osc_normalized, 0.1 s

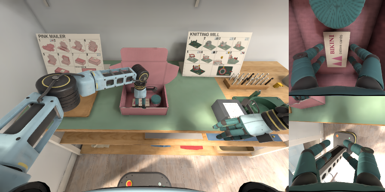R 288 -301 950, 7 53 -85, 5 -85 -53, 30, tips 19 -23 131, 19 23 131, -19 23 131, -19 -23 131. L 531 22 819, 0 0 -100, -100 0 0, 63, tips 19 39 131, 19 -40 131, -19 -40 132, -19 39 131. Base. Head 0 51. Camera 129 -2 1372, 63 0 -78, 0 -100 0

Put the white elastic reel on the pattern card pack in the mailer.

[0.000, 0.000, 0.000, 0.000, 0.000, 0.000, 0.46, 0.000, 0.000, 0.000, 0.000, 0.000, 0.000, 0.000, 0.000, 0.000, 0.000, 0.000, 0.000, 0.000, 0.000, 0.000, 0.000, 0.000, 0.000, -0.30, 0.000, -0.007, 0.001, 0.000, 0.000, 0.000, 0.000, 0.000, 0.000, 0.000, 0.000, 0.000, 0.000, 0.000, 0.000, 0.000, 0.000]
